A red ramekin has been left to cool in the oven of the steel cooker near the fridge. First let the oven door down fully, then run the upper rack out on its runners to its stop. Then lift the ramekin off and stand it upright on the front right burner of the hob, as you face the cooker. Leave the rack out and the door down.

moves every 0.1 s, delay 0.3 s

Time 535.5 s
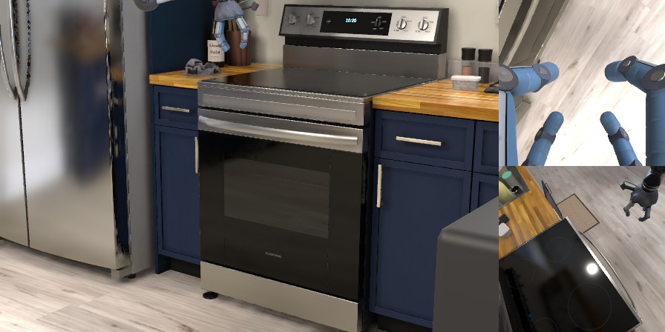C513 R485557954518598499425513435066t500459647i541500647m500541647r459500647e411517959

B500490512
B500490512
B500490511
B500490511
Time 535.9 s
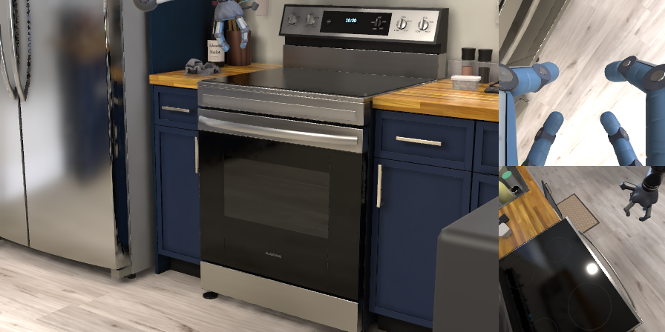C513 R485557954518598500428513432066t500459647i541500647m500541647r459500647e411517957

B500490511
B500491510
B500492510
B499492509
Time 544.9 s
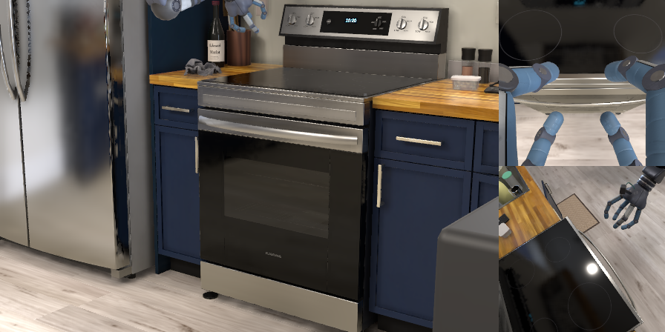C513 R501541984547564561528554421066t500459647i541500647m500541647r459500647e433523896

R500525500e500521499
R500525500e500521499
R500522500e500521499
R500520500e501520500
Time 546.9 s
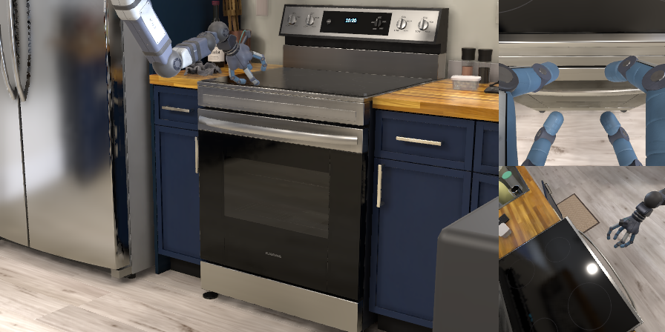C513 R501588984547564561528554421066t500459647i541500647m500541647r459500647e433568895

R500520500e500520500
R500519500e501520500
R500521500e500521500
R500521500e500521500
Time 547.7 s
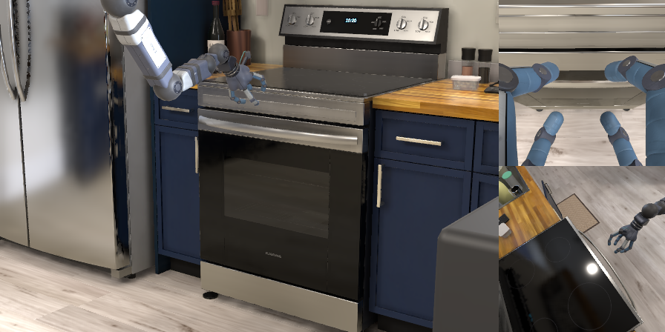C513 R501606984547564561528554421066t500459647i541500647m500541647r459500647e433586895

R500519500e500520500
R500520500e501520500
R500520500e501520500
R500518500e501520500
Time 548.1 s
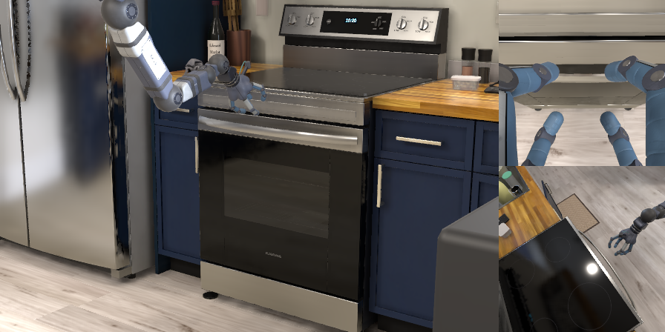C513 R501615984547564561528554421066t500459647i541500647m500541647r459500647e433595895

R500515500e501519501
R500512500e501516501
R500508500e501510500
R500504500e501504500
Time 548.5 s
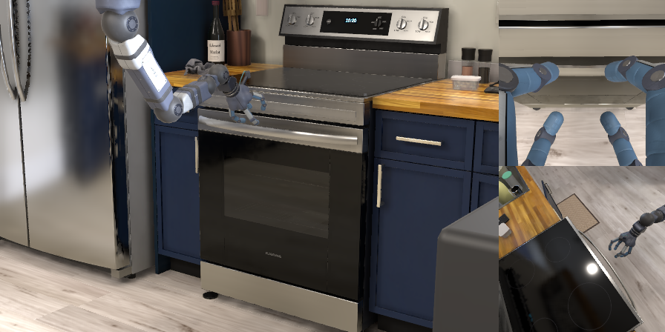C513 R501623984547564561528554421066t500459647i541500647m500541647r459500647e433604895

hold
hold
R503507505
R506514511500499500500
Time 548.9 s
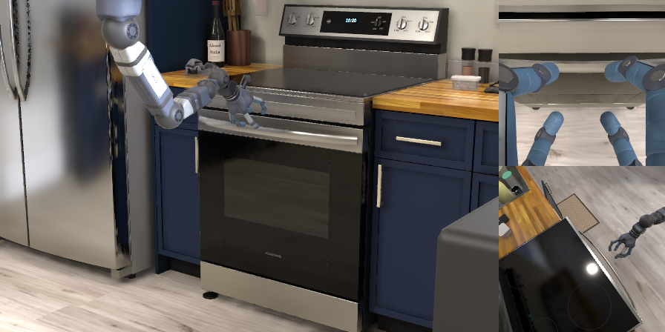C513 R501625984547564561528554421066t500459647i541500647m500541647r459500647e434607896

R509520517
R512523520
R512522519
R512519517
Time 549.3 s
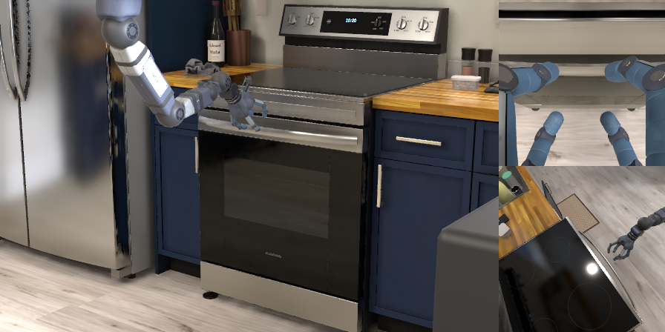C513 R504630989546564561529554421066t500459647i541500647m500541647r459500647e435604898

R511517516
R511516515t500502500i498500500m500498500r502500500
R510514513t500505500i495500500m500495500r505500500
R508511510
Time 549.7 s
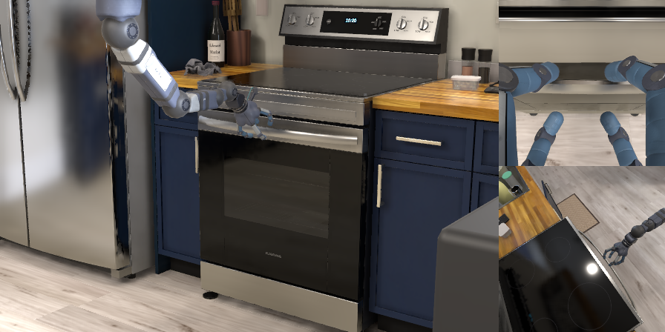C513 R508638996546564561529554421066t500459647i541500647m500541647r459500647e439599903

R504506505t500505500i495500500m500495500r505500500
Rt500505500i495500500m500495500r505500500
Rt500505500i495500500m500495500r505500500
Rt500505500i495500500m500495500r505500500
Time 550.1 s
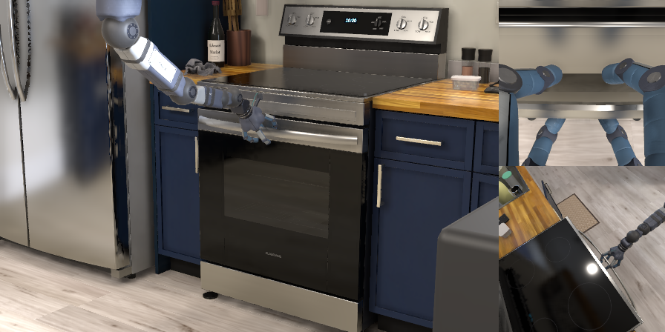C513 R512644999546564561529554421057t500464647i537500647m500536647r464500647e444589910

R500500501t500505500i495500500m500495500r505500500
Rt500505500i495500500m500495500r505500500
Rt500505500i495500500m500495500r505500500
Rt500505500i495500500m500495500r505500500
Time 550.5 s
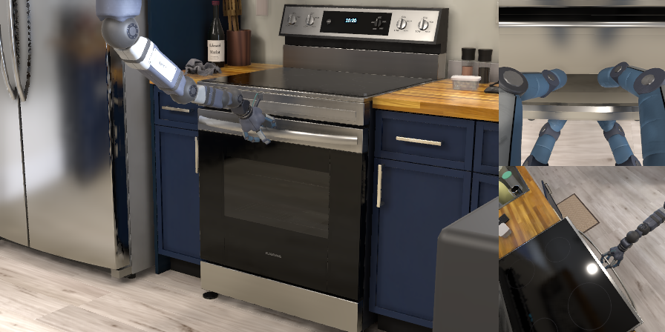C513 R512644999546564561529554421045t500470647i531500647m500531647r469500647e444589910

Rt500505500i495500500m500495500r505500500
Rt500505500i495500500m500495500r505500500
Rt500505500i495500500m500495500r505500500
Rt500505500i495500500m500495500r505500500
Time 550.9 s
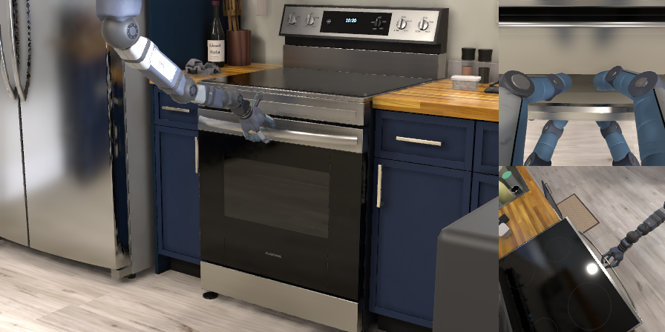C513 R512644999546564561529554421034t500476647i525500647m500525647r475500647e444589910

Rt500505500i495500500m500495500r505500500
Rt500505500i495500500m500495500r505500500
Rt500501500i495500500m500495500r505500500
Rt500499500i494500500m500494500r506500500
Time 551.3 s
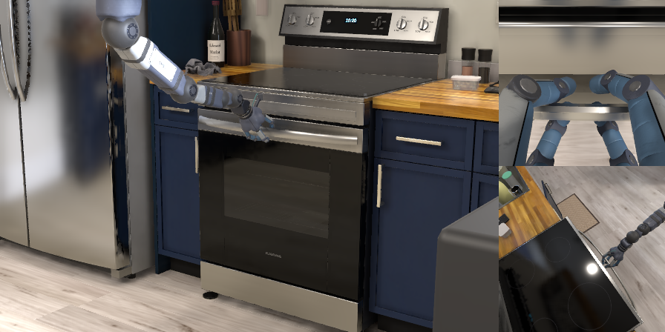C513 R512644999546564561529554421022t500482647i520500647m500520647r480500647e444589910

R500501499i494500500m500494500r506500500
Ri494500500m500494500r506500500
Ri494500500m500494500r506500500
R500501499i494500500m500494500r506500500
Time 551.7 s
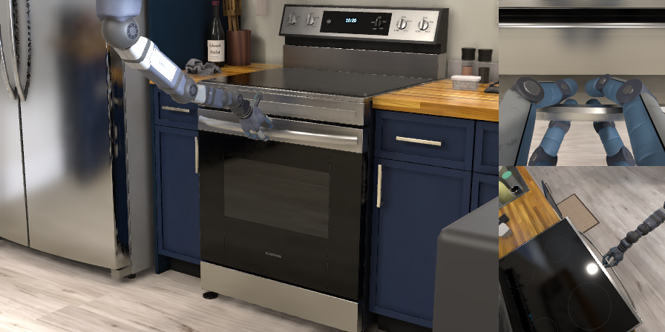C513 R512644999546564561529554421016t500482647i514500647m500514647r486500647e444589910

Ri494500499m500494499r506500499
Rt500506497i492500495m500492495r508500495
Rt500514493i481501487m500481487r519501487
Rt500515492i479502485m500479485r521501485
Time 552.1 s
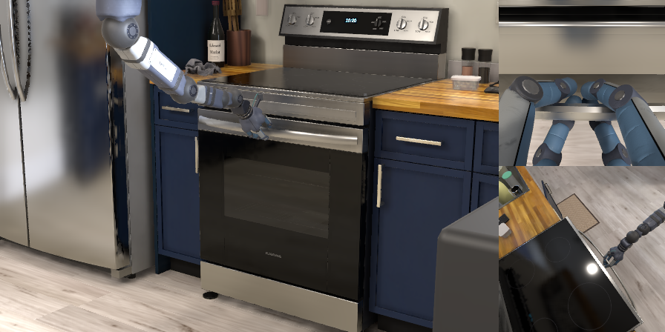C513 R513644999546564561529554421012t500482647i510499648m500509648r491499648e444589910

R497502496t500517491i475502482m500474482r525502482
R492503488t500518489i472503479m500472478r528503479
R487505481t500520487i469503475m500468475r531503475
R481509475498499501500t500524484i466504471m500466471r534503471
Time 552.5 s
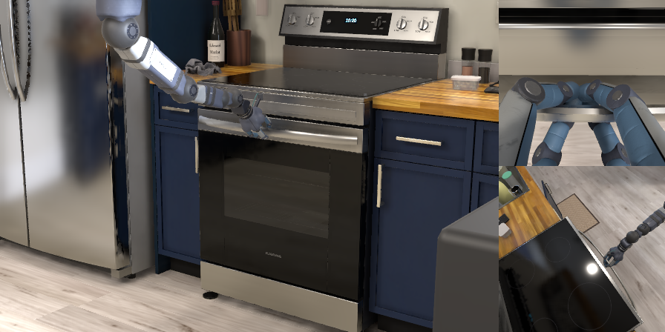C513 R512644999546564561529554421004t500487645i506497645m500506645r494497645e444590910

R477511470t500526481i463504466m499464466r536503466
R475512467
R472515462499500501500
R468518457498500501500m500464467r536504467
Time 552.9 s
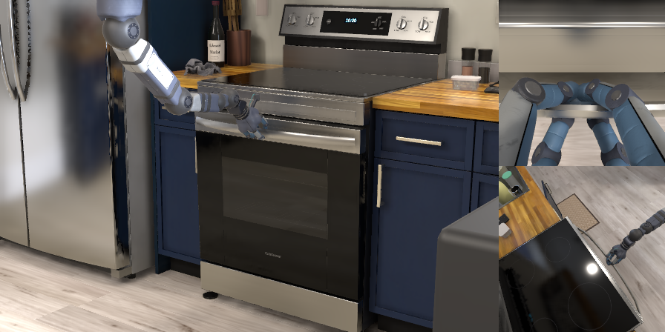C513 R507644994546564561529554421002t500487645i506496645m500505645r495496645e438601902

R466521453
R466523453498499501500
R467525454498499502500
R468526456t500525483
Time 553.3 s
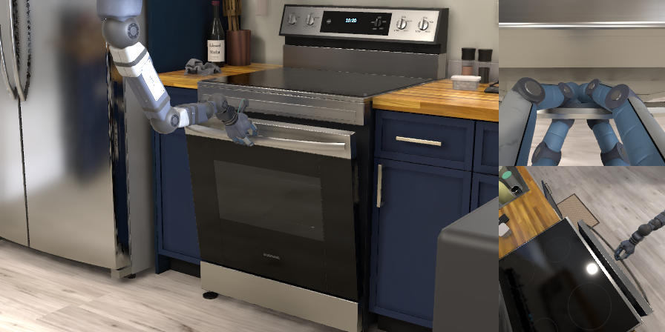C513 R498647982546565561528554421002t500487644i505496645m500505644r495496644e430610892

R469528457498500501500
R469529457497500501500
R470530458
R471532460498499501500
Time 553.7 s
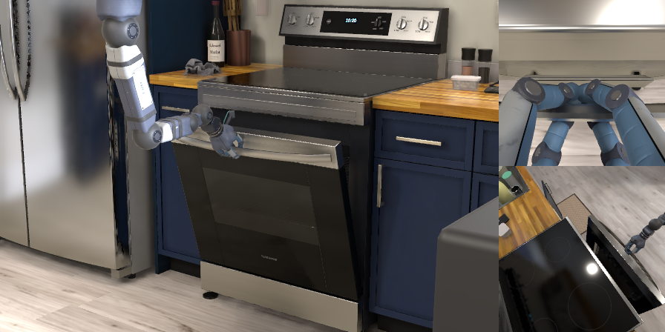C513 R483657962545566560528553420001t500487644i506496645m501505644r495497644e415621871

R472533462
R473533463498500501500
R478528470
R488516483
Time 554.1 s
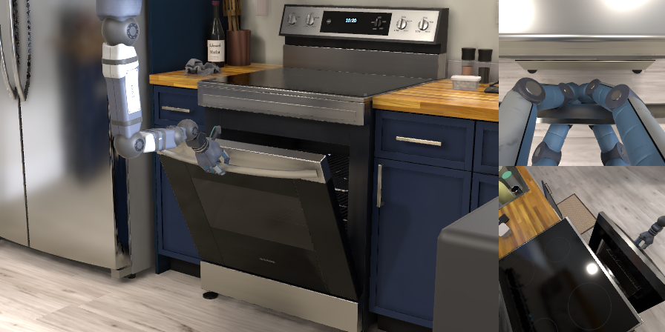C513 R472669947544568559527552419001t500488644i506496645m501505645r495497644e404623856

hold
Ri464503467m499464467
Rt500519488i470503476m499470476r530503476
Rt500513493i477503484m499477484r522503484
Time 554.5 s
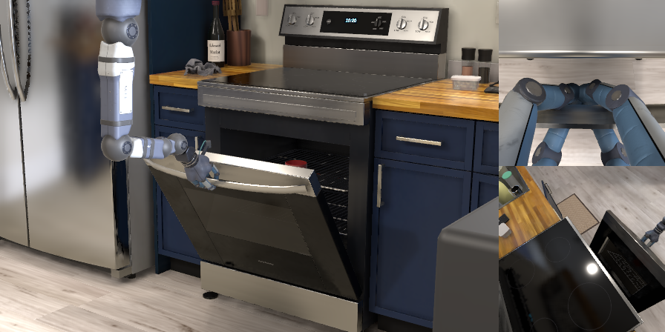C513 R466676939543569558527551418001t500488644i506497645m501505645r495497644e399622850

R497504496t500509495i482503489m500482489r517503489
R493510490t500510495
R487517483t500513493i479503486m500479485r521503486
R482525477498500501500t500516490i474503481m500475481r525503482
R484521480t500520487i470503476m500470476r529503477
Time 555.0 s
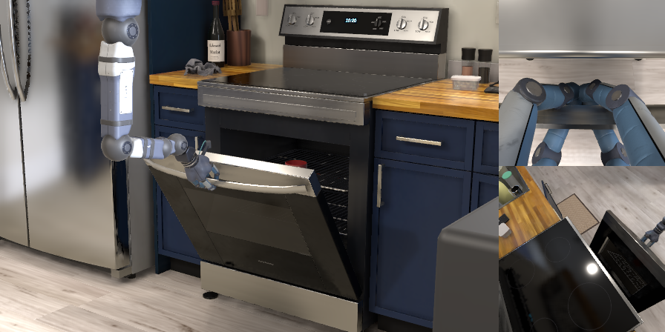C513 R465677938544569558527551419003t500487645i506497645m500506646r494497645e398622848

R492510491t500522485i467503472m500467472r533503473
Rt500524484i464503468m500464468r535503469
Rt500525482i463503466m500463465r537503466
R500500499t500520487i468503473m499468473r532503474
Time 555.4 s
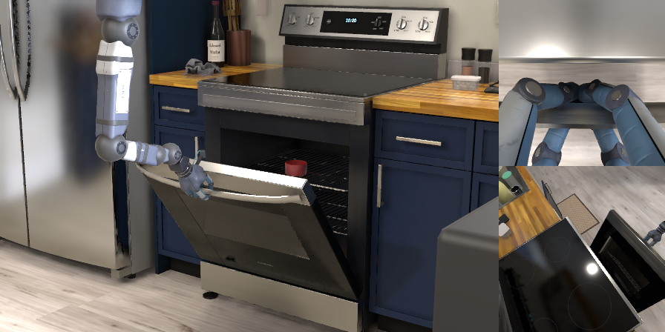C513 R460684931543570557526550418002t500488644i506497645m500506645r495497645e394622844

Rt500515491i474503481m499474481r525502482
Rt500509495i482503488m499482488r518502489
Rt500507496i485503490m500485490r515503490
R499499499t500498499i499503496m500499496r500503496
R499498499t500486501i518503500m500517500r482502500
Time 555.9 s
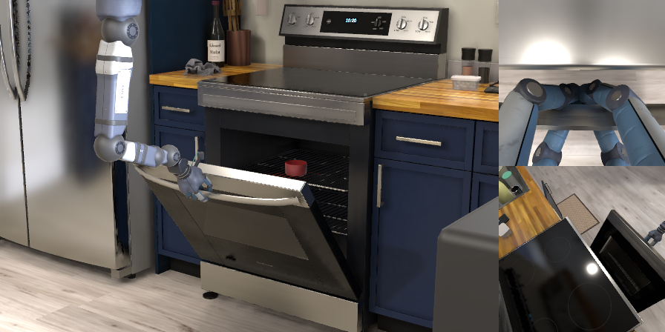C513 R460684931543570557527550418003t500488645i506497645m500506646r494497645e394621844

Rt500481502i525502502m499524501r474502502
hold
R500500500
hold
hold
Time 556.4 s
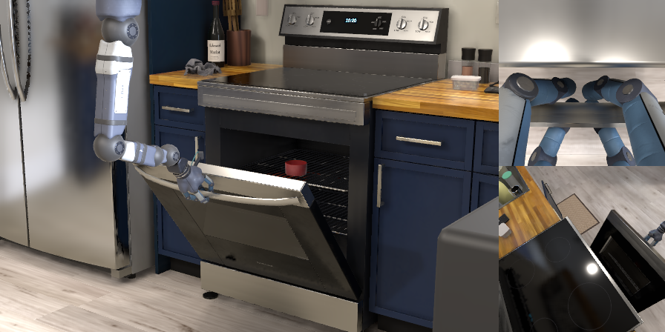C513 R459684930543570557527550418025t500477645i517500645m500518645r483499645e394621843

R498496498
R495489493498500501500
R491483488497500503500
R489478486497500503500
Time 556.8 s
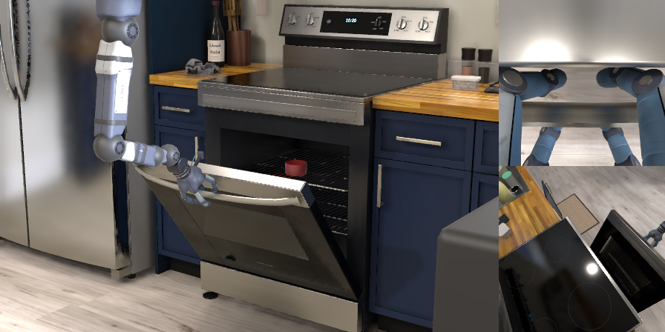C513 R459684930543570557527550418047t500468647i531500647m500531647r468500647e394621843

R490472486497500502500
R492463489
R500460500
R513463517501500499500
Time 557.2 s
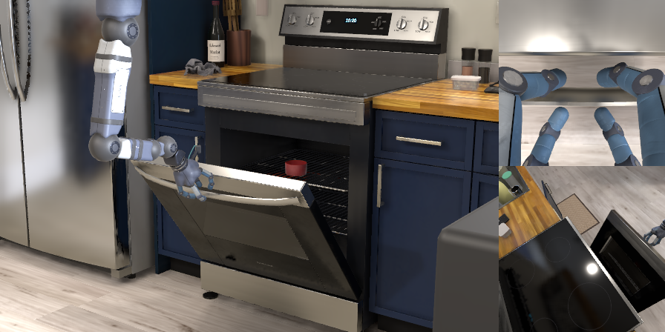C513 R456677926541573554525548416047t500468647i532500647m500531647r468500647e391620839

R524466531503500498500
R526467535504500497500
R525469534503500498500
R525471535503500498500
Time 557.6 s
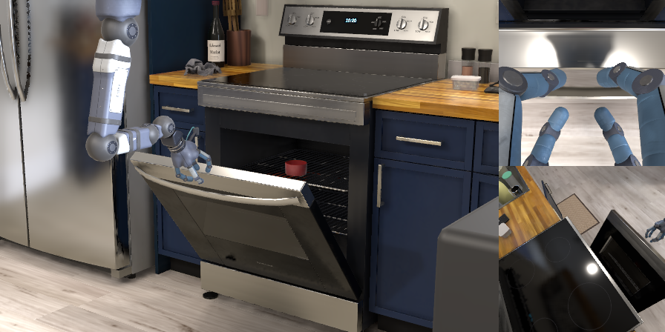C513 R456661926541574554525548416047t500468647i532500647m500531647r468500647e391620839

R527484535501500499500
R524510533497500502500
R518531525495500504500
R507540511494500505500
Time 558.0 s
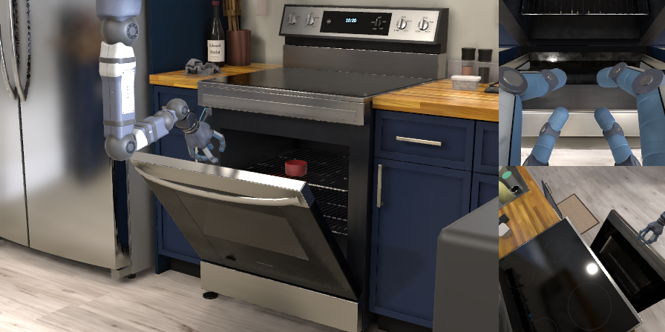C513 R469645944543569558527551418047t500468647i532500647m500531647r468500647e406623859

R496540494494500504500
R485534479496500503500
R476534467497500503500m499501500
R472533463497500502500m499502500r499502500
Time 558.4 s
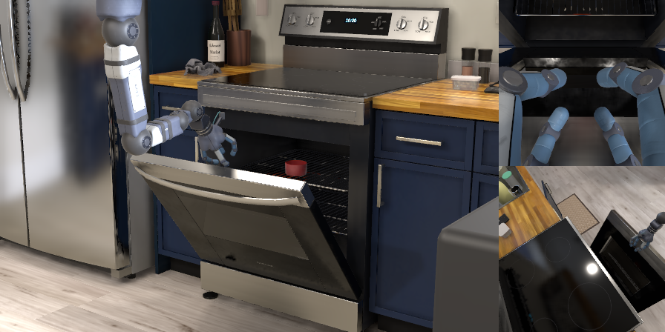C513 R476659952539576552524546415047t500468647i532500647m500531647r468499647e411622866

R474532465498500501500
R476532468498500501500
R477533468m499502500
R477534468499500501500m498502500
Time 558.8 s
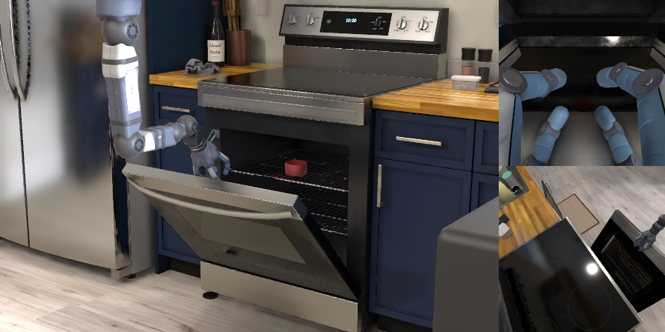C513 R468671941536580548522543412047t500468647i532500647m501530646r469499647e405623858

R477536469499500501500m498502500r498502499
R478538471499500501500r498502500
R479539472499500501500m498503501
R480539472499500501500r497502501
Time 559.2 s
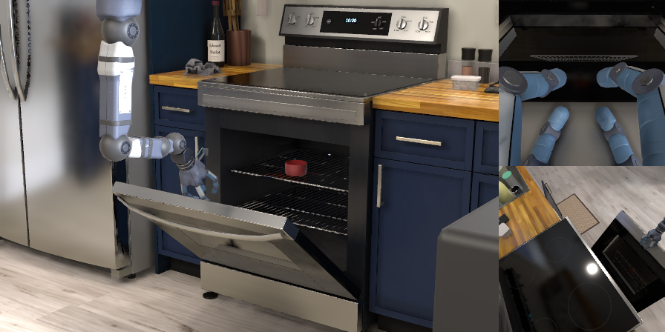C513 R457686927535581546522541411047t500468647i532500647m501531646r469499647e395622844

R482540474499500501500m498503501
R484542478498500501500
R487543482498500502500
R490543487498500502500r497502500
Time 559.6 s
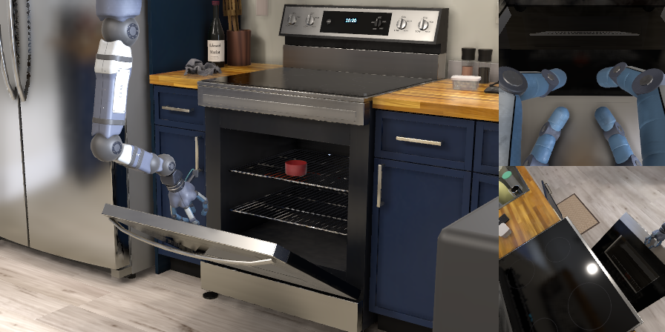C513 R449703916534582545521540411047t500468647i532500647m501531646r469500646e392621840

R493543491498500502500
R495542493497500502500
R495537494r498501501
R496529495498500501500r499501501
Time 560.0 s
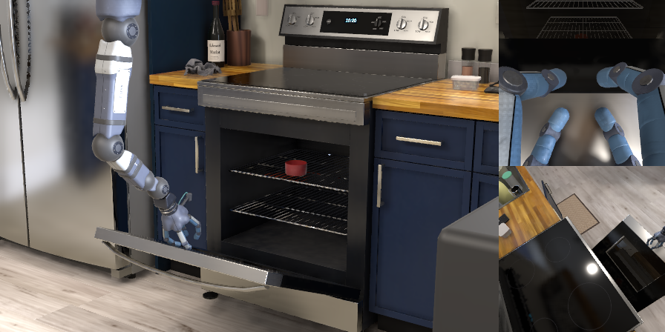C513 R444722910532584543520538410048t500468647i532500647m500532647r468501646e396622846

R497518496r500500501
R499508498499500501500m501499500
Rr502499500
hold
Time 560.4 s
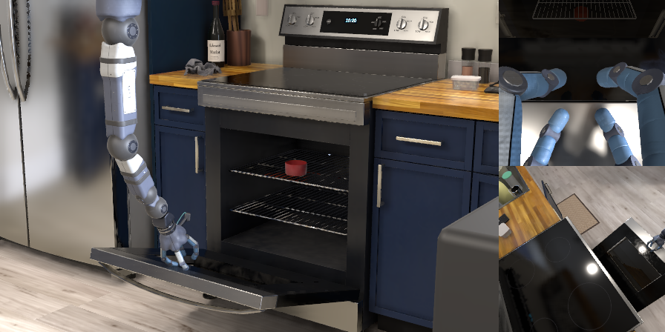C513 R442736908531586541520536409049t500468647i532500647m499533647r466502647e405623858

Rr501499500
hold
hold
R499500500
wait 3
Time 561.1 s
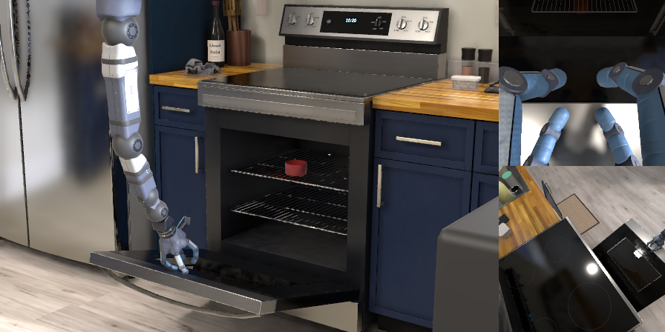C513 R442737907530587540519536409049t500468647i532500647m500532647r468500647e405623858

R500501500
R500505500e499506499
R500512500e499513498
R499520499e500519501
R500525499e505521507
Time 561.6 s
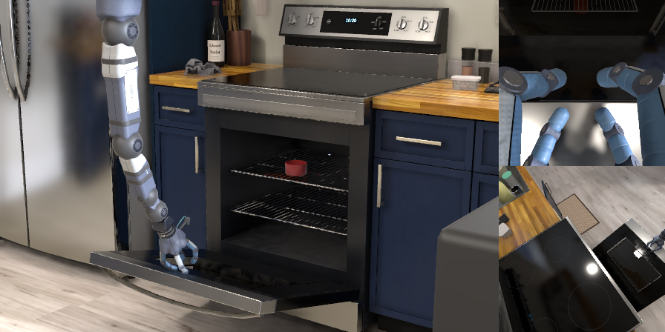C513 R442737907530586540520536409048t500468647i532500647m500532647r468500647e405624858

R501527500e509520512
R500524500e505520507
R500520500e500520500
R499519499r499500500e499520499
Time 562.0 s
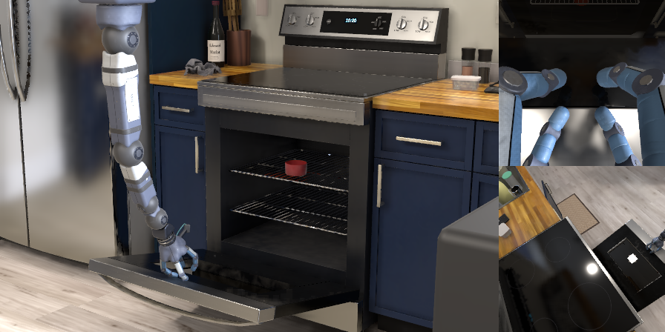C513 R442747907530587540519536409047t500468647i532500647m500531646r469500647e407632861

R500520500e501519501
R501520501e501520501
R500519501r498500500e499520499
R499520499e500520500
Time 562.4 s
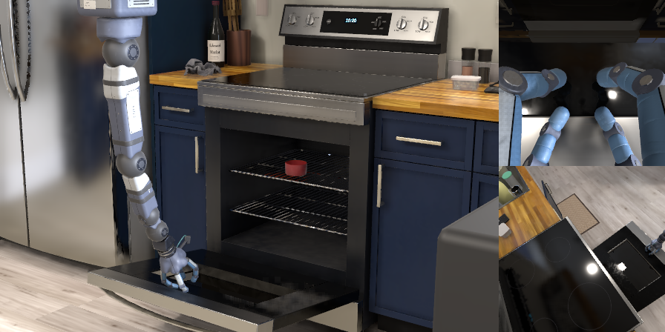C513 R442755907530587540519536409047t500468647i532500647m500531647r469500647e407639861

R500520499m499502500e500520500
R500520501e500520500
R500519501e498520497
R500515500r498501501e492521488
